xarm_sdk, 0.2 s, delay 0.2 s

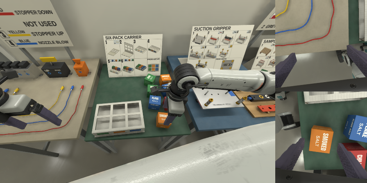R 318 -214 109, 0 0 -100, 93 -37 0, 83. L 389 325 173, 0 0 -100, -16 -99 0, 128. Base. Head -15 52. Camera 143 -19 577, 60 -16 -79, -26 -97 0
right.set_servo_cartesian([318.5, -214.1, 108.6, -179.9, -0.1, 68.3])
right.set_gripper_position(548)
left.set_servo_cartesian([388.9, 324.8, 172.9, -179.9, 0.2, -9.2])
left.set_gripper_position(850)
base.move(0.0, 0.0, 0.0)
head.move(-15.0, 52.0)

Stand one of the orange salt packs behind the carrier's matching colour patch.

right.set_servo_cartesian([316.7, -215.0, 71.3, -179.9, -0.1, 68.3])
left.set_servo_cartesian([389.1, 324.8, 172.9, -179.8, 0.2, -9.1])
